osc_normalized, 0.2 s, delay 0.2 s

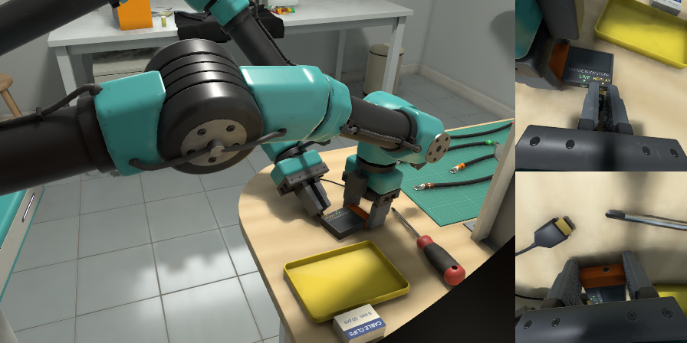R 781 1 15, -6 -2 -100, 37 -93 0, 54. L 695 20 24, 31 -78 -55, -93 -37 0, 10. Camera 461 -573 514, 16 82 -55, 98 -19 0

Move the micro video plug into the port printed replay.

[0.000, 0.000, 0.000, 0.000, 0.000, 0.000, 0.05, 0.002, -0.012, -0.001, 0.000, 0.000, 0.000, 0.99]
